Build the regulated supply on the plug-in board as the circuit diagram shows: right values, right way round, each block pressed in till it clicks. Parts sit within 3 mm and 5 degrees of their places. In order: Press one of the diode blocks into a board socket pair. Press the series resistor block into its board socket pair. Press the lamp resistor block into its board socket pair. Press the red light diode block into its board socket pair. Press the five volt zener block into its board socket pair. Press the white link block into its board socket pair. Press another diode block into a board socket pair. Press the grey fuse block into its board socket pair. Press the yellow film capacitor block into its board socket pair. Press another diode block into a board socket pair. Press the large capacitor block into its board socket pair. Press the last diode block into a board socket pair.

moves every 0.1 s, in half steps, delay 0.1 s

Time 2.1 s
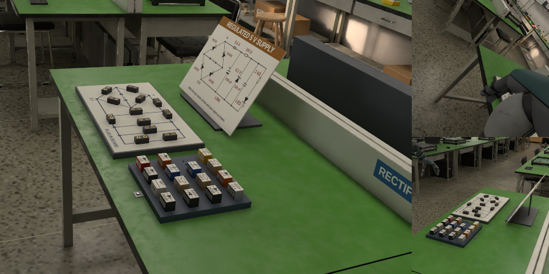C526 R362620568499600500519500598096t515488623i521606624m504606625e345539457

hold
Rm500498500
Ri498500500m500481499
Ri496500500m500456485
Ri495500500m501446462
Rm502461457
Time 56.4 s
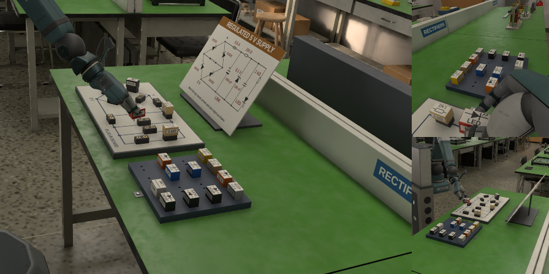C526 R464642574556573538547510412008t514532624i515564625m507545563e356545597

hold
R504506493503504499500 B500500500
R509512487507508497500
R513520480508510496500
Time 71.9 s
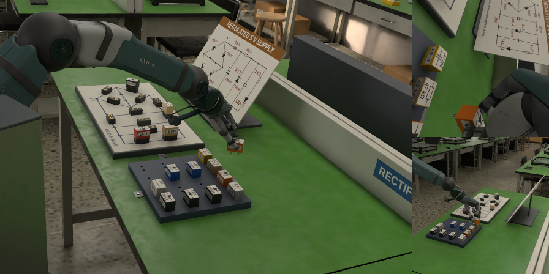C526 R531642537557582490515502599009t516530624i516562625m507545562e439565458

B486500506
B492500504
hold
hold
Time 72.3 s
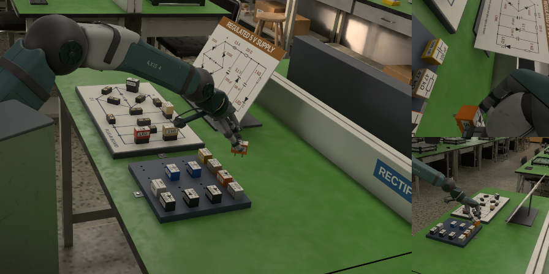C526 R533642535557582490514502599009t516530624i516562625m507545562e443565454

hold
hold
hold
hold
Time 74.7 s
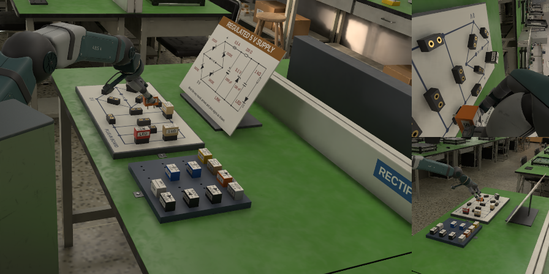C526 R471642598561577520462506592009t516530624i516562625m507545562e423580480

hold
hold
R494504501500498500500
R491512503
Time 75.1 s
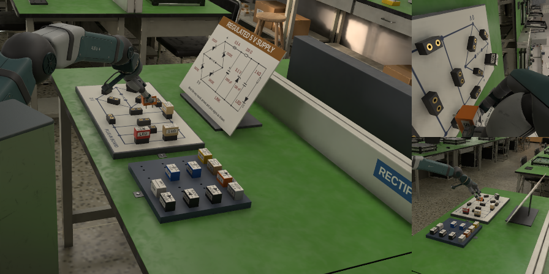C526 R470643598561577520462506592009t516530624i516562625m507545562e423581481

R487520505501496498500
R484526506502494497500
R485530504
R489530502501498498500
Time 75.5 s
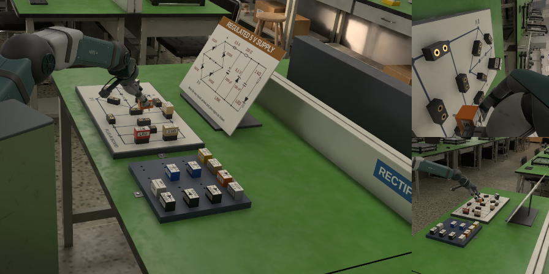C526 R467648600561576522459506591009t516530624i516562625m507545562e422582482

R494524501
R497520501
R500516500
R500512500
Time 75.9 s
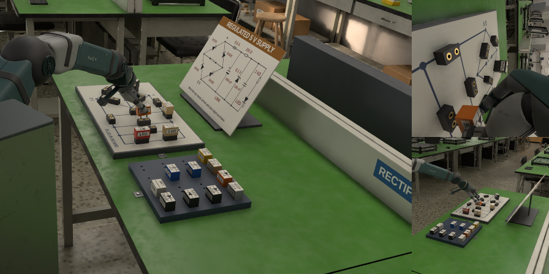C526 R466652600561576523459506591009t516530624i516562625m507545562e422583482

R503512499
R503514499
hold
hold
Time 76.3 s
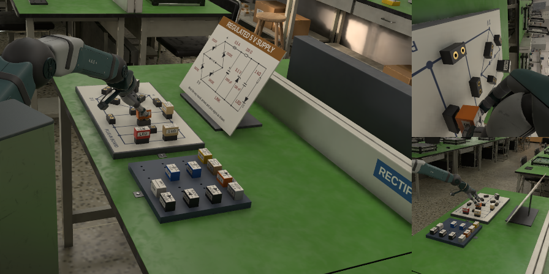C526 R467654600562575523459506591009t516530624i516562625m507545562e422584483

hold
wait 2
R504520498t506545475i510457471
R507538497t507547473i511455469
R507550497
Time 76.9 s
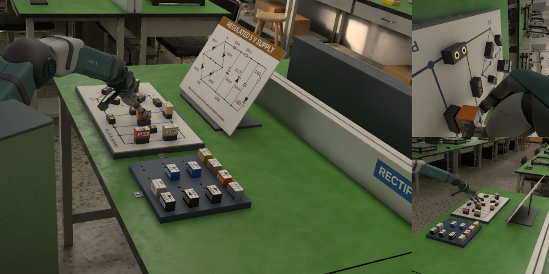C526 R467656600562575523459506591009t515530624i515561625m507545562e422585483

R504560498t507547472i510455470
R503560499
R503550502
R502520504
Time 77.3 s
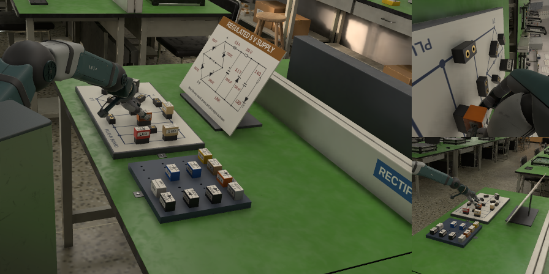C526 R467658599562574525459504591007t510532623i515564625m507545562e422586484

R501498506
R500496507
R499498504
hold
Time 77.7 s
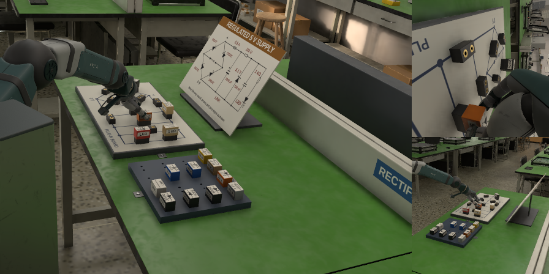C526 R467658599562575523459506591008t513532623i516564625m507545562e422585483

hold
R500500500500500500500
hold
hold
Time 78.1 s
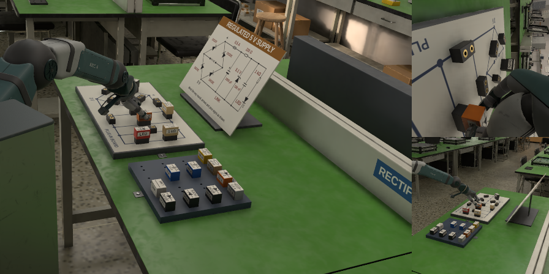C526 R467658599562575523460506591008t513532623i516564625m507545562e422585483

hold
hold
Rt508544474i510453470
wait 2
Rt506533484i507464482
Rt502511497i502489497
Rt500499500i500501500
Rt500498500i500504500
Rt500497499i500505500
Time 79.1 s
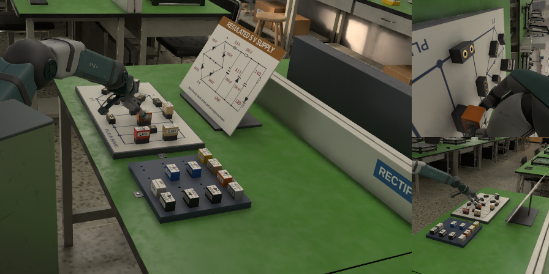C526 R467658599562575523459506591011t512529624i516565625m507545562e422585483

hold
R500496500t500498500i500501500
R499480502t501497500i500498500m500500502
R501464498499500502500t502497501i500499500m500499506
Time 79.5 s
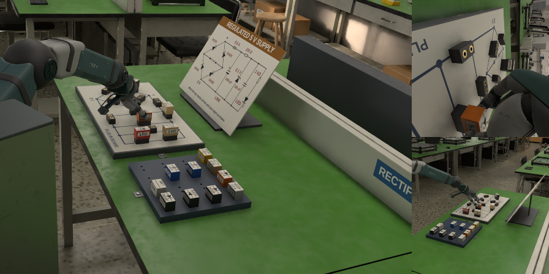C526 R467657599562575523459506591016t512526623i516569625m507545562e422585483

R506458484499506504500m500498507
R510462463501514513500t502498501i500503500m499499507
R518468430503528524500m499500506
R527478403506538533500m500501503
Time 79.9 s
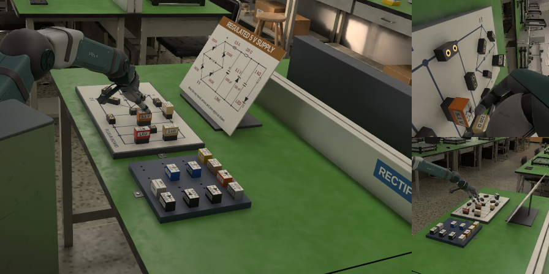C526 R468649594558579519466503594018t515523624i516570625m506543571e422579480

R531488386507546536500m500500502
R531494383508548539500
R533496383509550537500m500500501
R536498379509552537500
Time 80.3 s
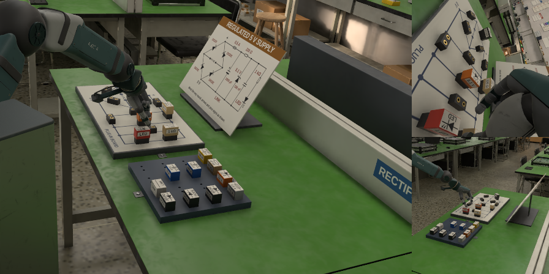C526 R473647570539592508499491600019t515523624i516571625m506543573e423563466

R537498378509554537500
R535498376510554536500
R535500376513556535500
R536500375514558533500
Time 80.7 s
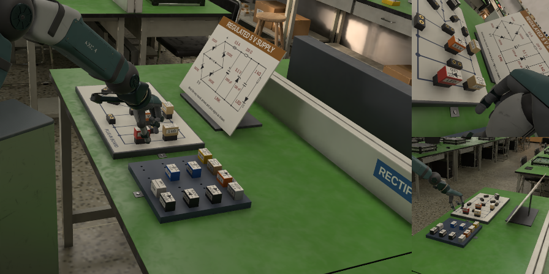C526 R478647544516598506540488591020t515523624i516571625m506543574e422552452

R536500375514558533500
R536500375514560533500
R535500374515562532500
R533502380514558529500
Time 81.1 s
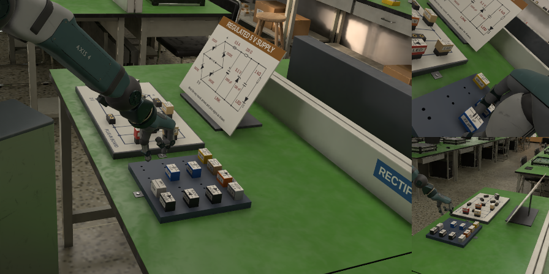C526 R484647519497599515577493564020t515523624i516571625m506543574e420545438

R528502405511546519500
R521502437507532514500
R512500467503516507500
R506500487
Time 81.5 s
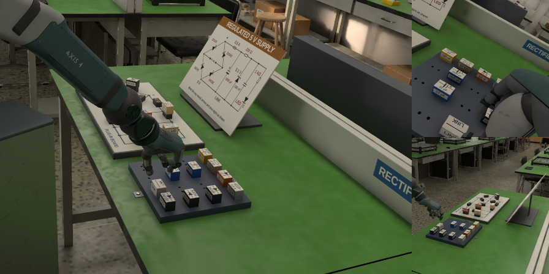C526 R487647502489596526593500537020t515523624i516571625m506543574e417542429

hold
hold
hold
R502502501
R498510511500498500500
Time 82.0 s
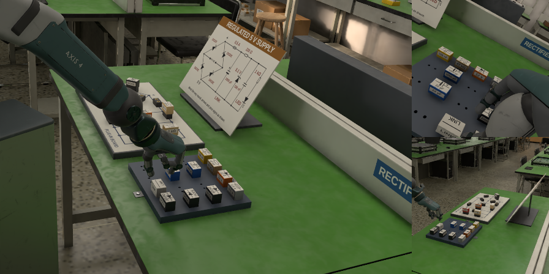C526 R488647501489596525593500537020t515523624i516571625m506543574e417542428

R495522521500496500500
R497534527500494500500
R497540527
R495542518500498500500
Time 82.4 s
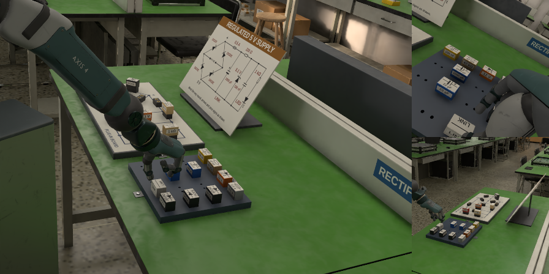C526 R487652505489596525592501540020t515523624i516571625m506543574e420543432

R496540509500498500500t500504500i499496500
R498530503
R500520500t500504500i500496500
Rt500504500i500496500
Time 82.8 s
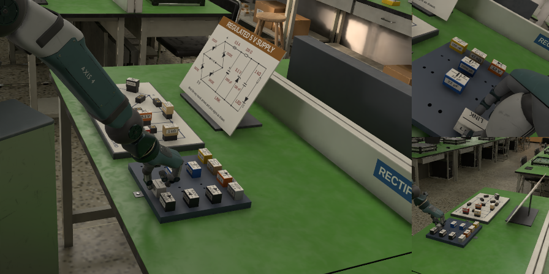C526 R487660507488596525591501541014t515527624i515567625m506543574e425546437

Ri500496500
R500500500t500504500i500496500
Rt500506499i501494499
Rt502521493i504479492m500500498
Rt504535484i507466483m500500497
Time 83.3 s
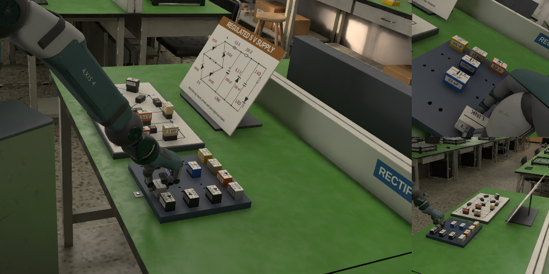C526 R487660507488596525591501541010t515529624i515565626m506543574e425546437

R500498500t505538481i507463480m500500497
R500488500t505538481i507463480m500500497
R500476500m500500497
R500456500m500500497
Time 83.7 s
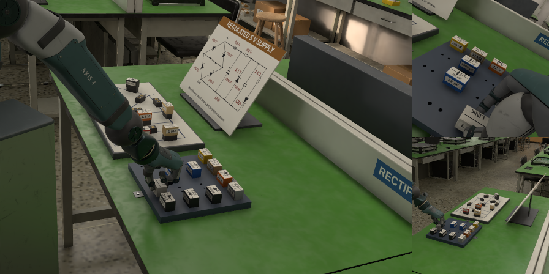C526 R487660507488596525591501541007t516531624i515563625m507544570e424546437

R500440500m500500497
R500438500
R500448500m500500497
R500458500
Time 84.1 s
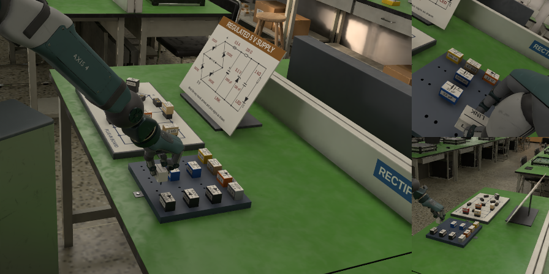C526 R487647507488596525591500541007t516532624i515563625m507544566e418542430

R500468500
R499482502m500501498
R499494502
hold
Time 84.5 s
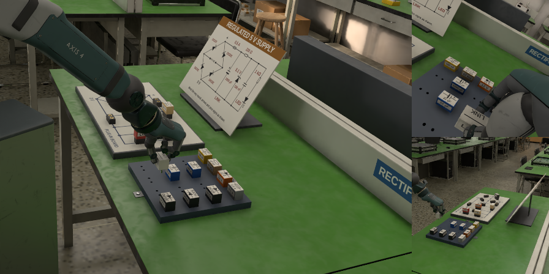C526 R487642507488596525591501541008t516532624i515563625m507544564e416542429

hold
B503500498
B510500491
B521500481
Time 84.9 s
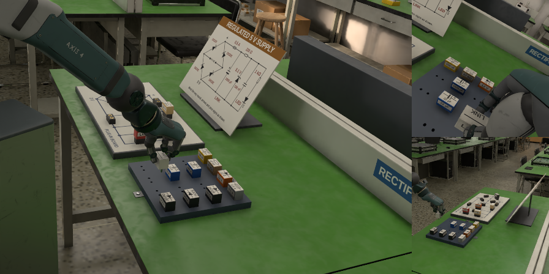C526 R487642507488596525591501540008t516532624i515563625m507545563e416542429

B533499471
R500500500 B543499462
B551498455
B558497449
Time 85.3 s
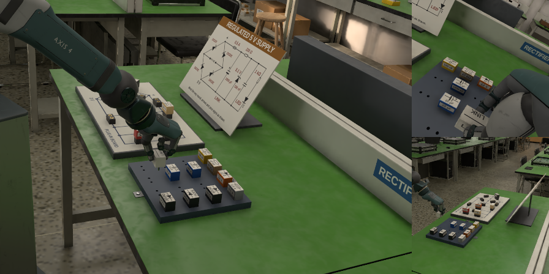C526 R484642510491596526595501530008t516532624i515563625m507545563e405542440

B563497445
B566497444
B567496442
B566496442
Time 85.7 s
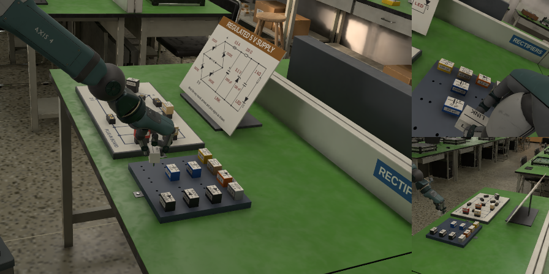C526 R482642514495596527599501516008t516532624i515563625m507545563e395542454

B564497446
B559497451
B552497454
B544498462
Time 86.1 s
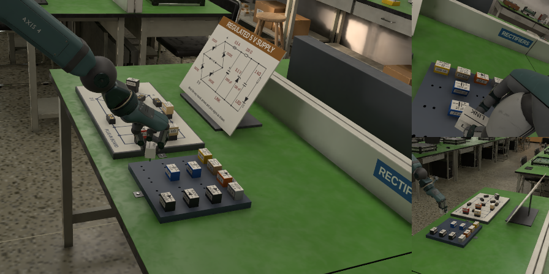C526 R479642519500596527600501499008t516532624i515563625m507545563e384542475

B534499473
B523499481
R501500498 B512499489
hold
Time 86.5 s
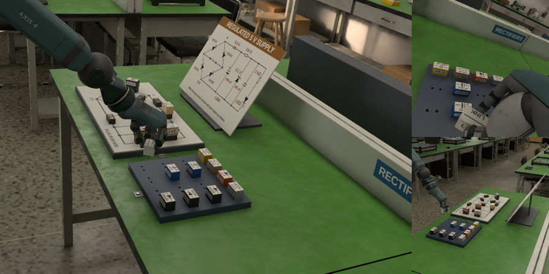C526 R479642522502596527600501492008t516532624i515563625m507545563e379542487

R500500500
hold
hold
R498500503 B500500500
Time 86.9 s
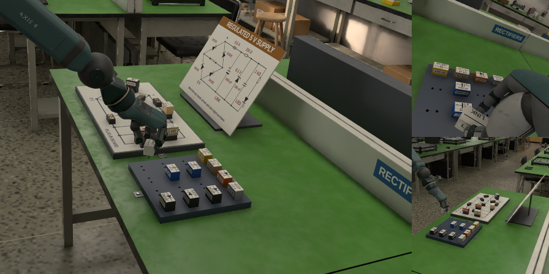C526 R479642522502596527600501492008t516532624i515563625m507545563e379542487

R491500520500496500500
R481500543502490501500
R465500577502484501500
R451500605503478502500
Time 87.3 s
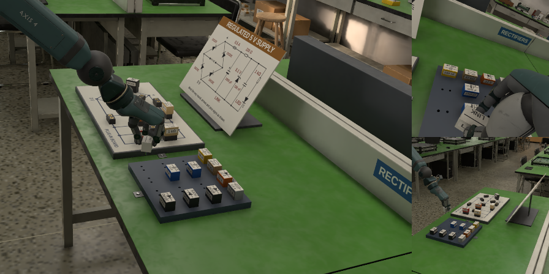C526 R476642529500596528600501496008t516532624i515563625m507545563e378541488

R446498620504476501500
R444498626504476501500
R442500629503474502500
R440500628503476502500
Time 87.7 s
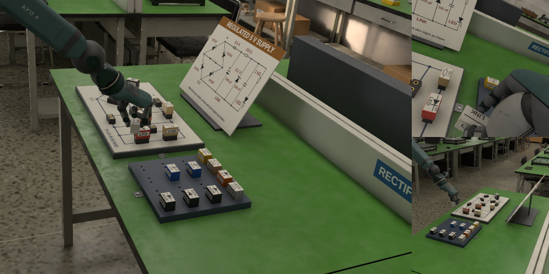C526 R464642556493595529599502517008t516532624i515563625m507545563e377542495

R440500628505476503500
R439500630503476502500
R440500628503478502500
R442500622503480502500
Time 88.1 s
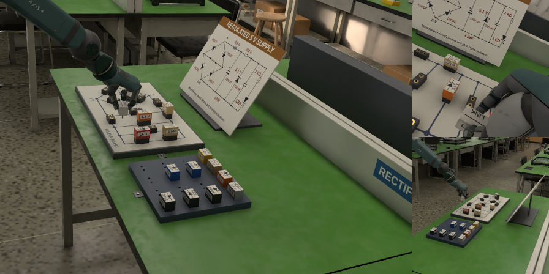C526 R453642579488595529595503531008t516532624i515563625m507545563e378544501

R454500597503484502500
R467500567503490502500
R481500535
hold
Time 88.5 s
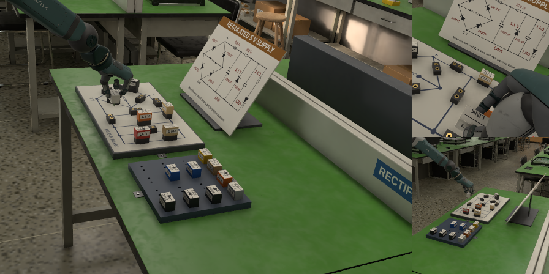C526 R445642597483594529591503541008t516532624i515563625m507545563e379547509

hold
hold
R496512502
R494524501503500499500
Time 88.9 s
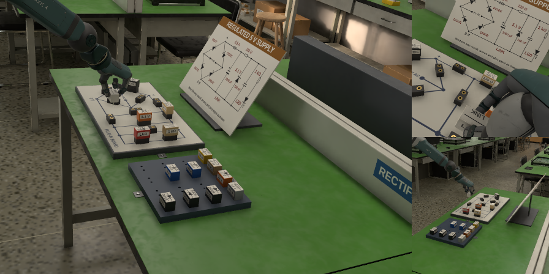C526 R445642598483594530591503541008t516532624i515563625m507545563e379547510

R494534501504500498500
R496536502504500498500
R497534501
R500528500
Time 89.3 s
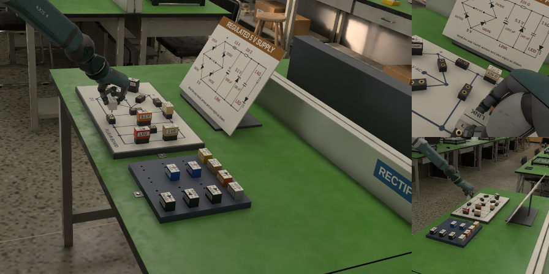C526 R444649598484593532591502541008t516532624i515563625m507545563e381548512

R500520500
R498514499
R498514499
R499512502
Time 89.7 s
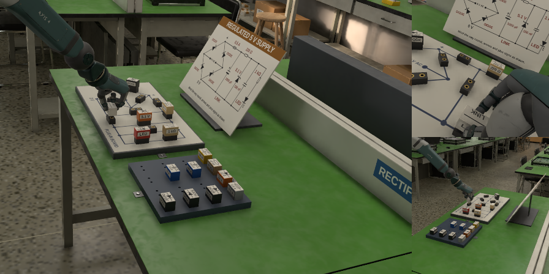C526 R444654598484593532591501541008t516532624i515563625m507545563e383550514

R499508502
hold
hold
R496516502t506542477i509458475
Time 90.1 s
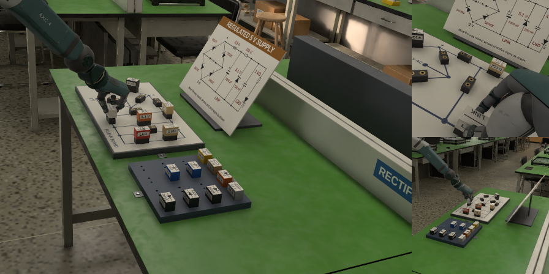C526 R444655598484593532591501541008t516532624i515563625m507545563e383550515

R493530503t506545474i510456472
R493538500t506545473i510455471
R494548498
R496546499t506544473
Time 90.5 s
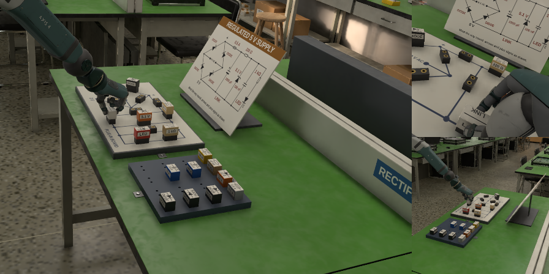C526 R443657598485593534591500541007t516533623i515565624m507545563e384551516

R497542501495500504500
R501520503
R503504502
R503502502
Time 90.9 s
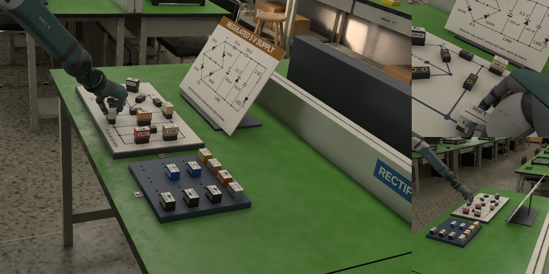C526 R443657598485593533591501541006t517535623i515566624m507545563e384551516

hold
hold
R505504503t502524490i504473490
R508502506t500501500i500499500
R507488504t500499500i500503500
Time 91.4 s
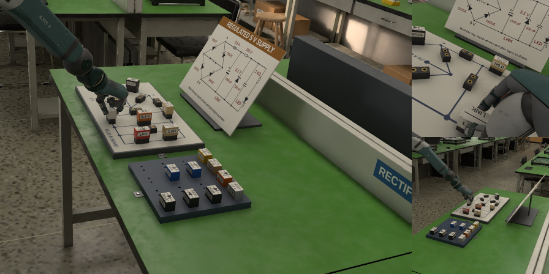C526 R443657598484593532591501541007t516533623i515565624m507545563e384551516

R507474500t500499499i500505500
R515460488499500497500t501501499
R526456472496502495500t501503499i500501500
R547466445493502493500t500498499m500500501
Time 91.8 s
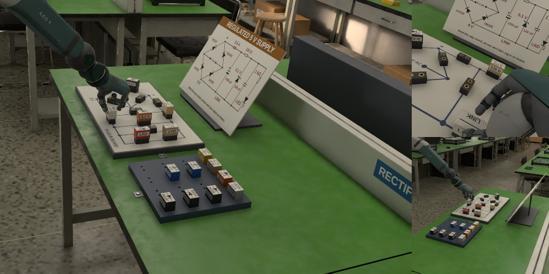C526 R445652598485594531591501541014t516528623i515569624m507545563e383550514

R566478419488502489500t499494501i500500501m500499505
R577490404485502490500i500501501m500498507
R580496399485502490500m500499507
R581500398485502490500t500498501i500501500m499500506
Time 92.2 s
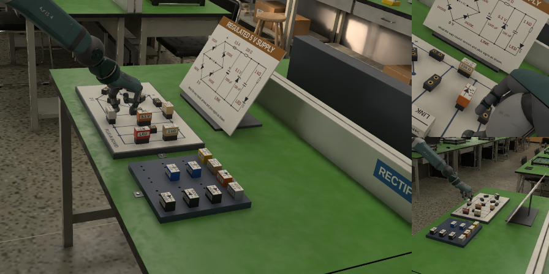C526 R457647582491597524592498539017t515525624i515570625m507543568e383547507

R584500397485502490500m499501503
R583500399482502490500m500500502
R584500397482502490500m500500502
R584500397484502492500
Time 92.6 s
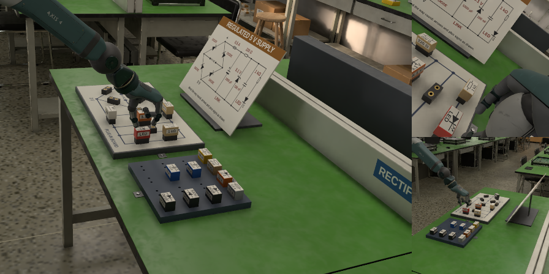C526 R474647561498599513592497538019t515523625i515571625m506543573e387547501

R582500396483502493500
R584500397483500493500
R584502397483500493500
R583500399482500495500
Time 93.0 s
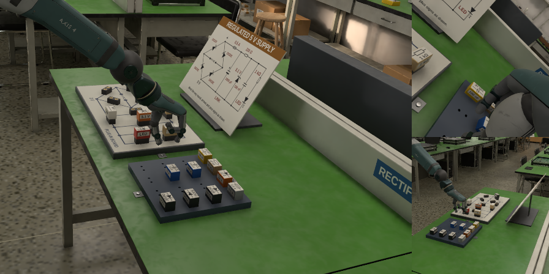C526 R493647537504600499592497538019t515523625i515571625m506543574e396550496

R581500398482498495500
R581500398482498495500
R578502403483498496500
R560502422487498498500
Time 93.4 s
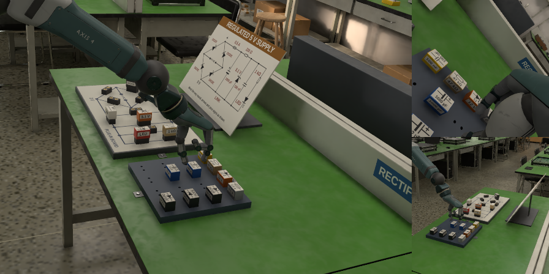C526 R508647518506599488592499539019t515523625i515571625m506543574e403554492

R540502448491498499500
R521500473
hold
R499498497
